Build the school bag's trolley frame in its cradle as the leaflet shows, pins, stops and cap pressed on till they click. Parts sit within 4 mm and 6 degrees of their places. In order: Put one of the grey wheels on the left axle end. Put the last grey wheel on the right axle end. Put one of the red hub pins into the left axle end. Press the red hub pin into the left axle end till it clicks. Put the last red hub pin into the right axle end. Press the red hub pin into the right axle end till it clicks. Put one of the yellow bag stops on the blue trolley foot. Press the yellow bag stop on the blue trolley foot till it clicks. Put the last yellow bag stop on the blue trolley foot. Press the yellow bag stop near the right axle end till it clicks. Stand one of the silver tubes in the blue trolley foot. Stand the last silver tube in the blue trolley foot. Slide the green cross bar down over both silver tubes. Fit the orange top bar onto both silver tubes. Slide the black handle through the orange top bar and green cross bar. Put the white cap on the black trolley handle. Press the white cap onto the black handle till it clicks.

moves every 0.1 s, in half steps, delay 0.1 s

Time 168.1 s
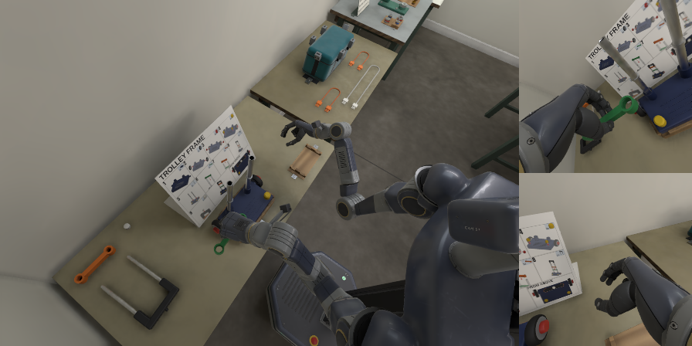C559 R552717416439576478466500594034t515522625i524571625m506572625r490540566l478539560e614722342 L499697309482598499582515445011t515468624i524442625m506442625r490458556l478458551e569713279

L520422560
L520426564
L517428568
L514434573
L509444579e505438541
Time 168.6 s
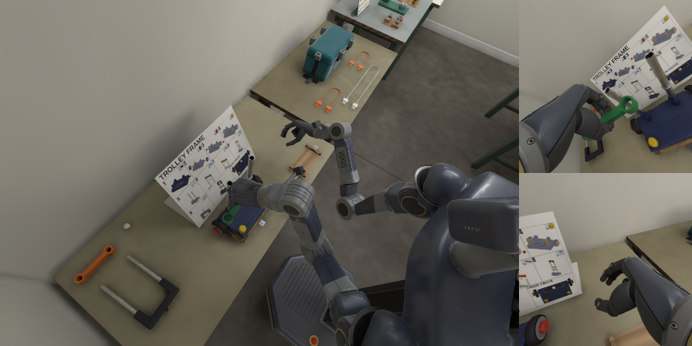C559 R552717416439576478466500594034t515522625i524571625m506572625r490540566l478539560e614722342 L505676327482598499583514446011t515468624i524442625m506442625r490458556l478458551e566696297

L502464585500498500500
L497482589
L495504568
L495520540
L497518516
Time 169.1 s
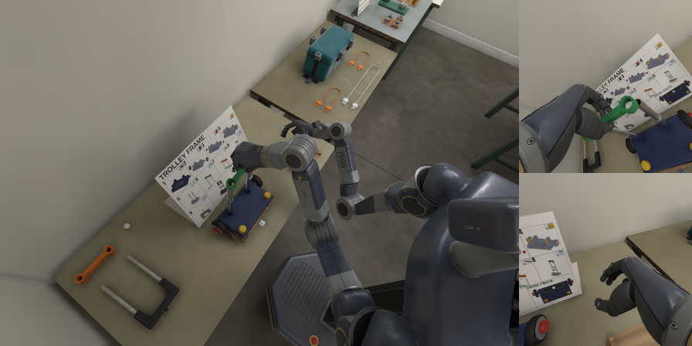C559 R552717416439576478466500594034t515522625i524571625m506572625r490540566l478539560e614722342 L505668350482598497584514447011t515468624i524442625m506442625r490458556l478458551e567683304

L500506502
hold
L501498496502500500500
L501500496
L498504498498502498500
